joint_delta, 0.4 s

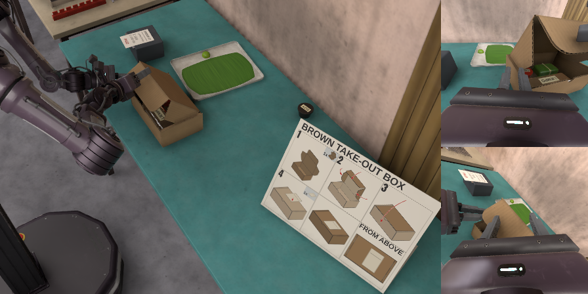R joints 40 42 -101 105 44 -26 -171, 496 -22 199, 84 46 -28, 53 -61 59, 64. L joints 28 31 -97 72 55 -6 -124, 523 77 90, 91 -38 -14, -39 -92 1, 16. Torso joints 932. Base. Camera 56 -1154 1254, 36 54 -77, 83 -55 0

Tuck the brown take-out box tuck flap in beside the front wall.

R494476504444490522523501 L502498499494484489498500 T499 B500500500
